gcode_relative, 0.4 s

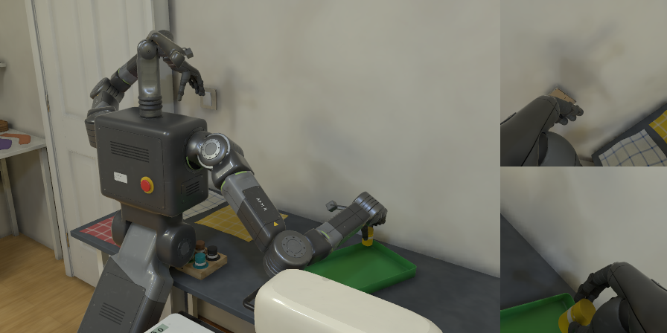R 356 -524 114, 32 4 -95, 93 20 32, 25, tips 15 26 124, 24 64 125, 7 68 125, -10 43 56, -22 42 51. L 418 201 445, 0 0 -100, -99 10 0, 96, tips 15 12 123, 21 -106 124, 4 -106 125, -13 -107 122, -28 -104 102. Base. Camera -977 -951 831, 79 51 -35, 54 -84 0

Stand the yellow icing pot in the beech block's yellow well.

T1 G91 G1 X-16.9 Y66.9 Z2.0 A-0.1 B0.8 C16.2 S10.8
